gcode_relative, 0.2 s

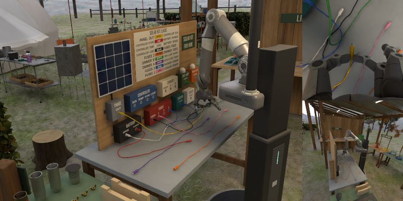R 468 -47 96, 28 -34 -90, -64 -76 9, 6, tips 0 -18 158, 30 93 177, 0 11 160, -30 106 171. Base. Camera -923 1365 851, 78 -53 -33, -57 -82 -4

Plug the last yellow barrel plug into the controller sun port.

G91 G1 X0.0 Y41.1 Z19.6 A0.5 B-0.3 C4.6 S0.0
M100 (thumb) 0.0 3.1 -1.1
M100 (index) 0.0 0.9 -0.3
M100 (middle) 0.0 -3.9 -2.8
M100 (ring) 0.0 -1.3 1.1
